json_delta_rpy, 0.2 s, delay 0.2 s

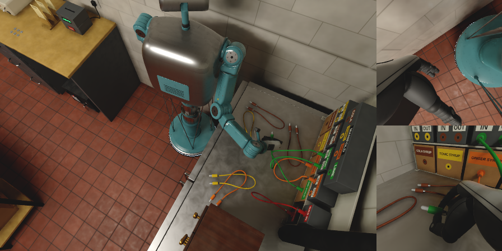R -163 -570 1102, 65 7 -76, 11 -99 0, 3, tips 18 35 106, 18 61 108, 7 45 63. L 93 230 657, -75 -4 -66, -65 -16 75, 96, tips 15 12 123, 21 -106 124, 4 -106 125. Base. Camera -701 -373 2282, 33 20 -92, 41 -91 -5

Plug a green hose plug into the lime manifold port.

{"right": {"position": {"x": -17.8, "y": 17.1, "z": 23.6}, "rotation": {"roll": 4.1, "pitch": 0.4, "yaw": -4.7}, "grip": 0.00, "thumb": {"thumb_x": 0.3, "thumb_y": 1.9, "thumb_z": -0.9}, "index": {"index_x": 0.2, "index_y": -2.1, "index_z": -0.8}}}
